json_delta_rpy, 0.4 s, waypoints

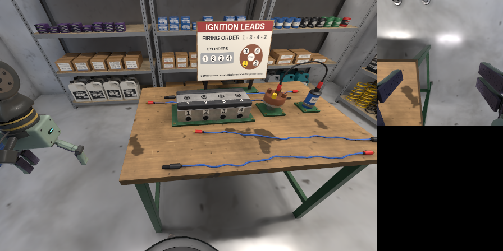R 526 309 176, 0 0 -100, 0 100 0, 120. Base. Head -6 42. Camera 239 -9 540, 74 -8 -66, -11 -99 0

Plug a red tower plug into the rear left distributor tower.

{"arm": {"position": {"x": 0.0, "y": 0.1, "z": -0.2}}, "base": {"forward": 3.8, "left": -10.7, "turn_left": 0.0}}
